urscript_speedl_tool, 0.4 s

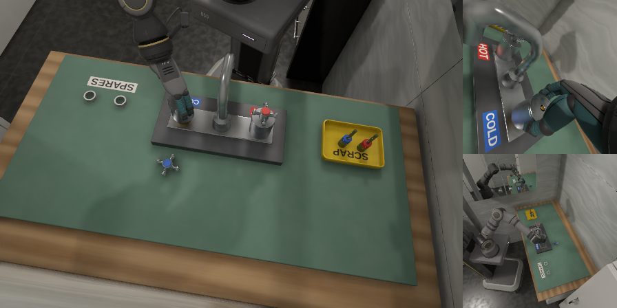R -88 513 337, 0 100 0, 44 0 -90, 47, tips 12 10 104, 20 69 105, 5 69 105. Base. Camera 616, 5 92 39, 100 -5 0

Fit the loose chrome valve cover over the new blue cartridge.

speedl(in_tool([0.001, -0.001, 0.031, 0.00, 0.00, 0.00]), a=5)
rq_move(155)
set_thumb([0.000, 0.000, 0.000])
set_index([0.000, 0.000, 0.000])
set_middle([0.000, 0.000, 0.000])
set_base([0.000, 0.000, 0.000])
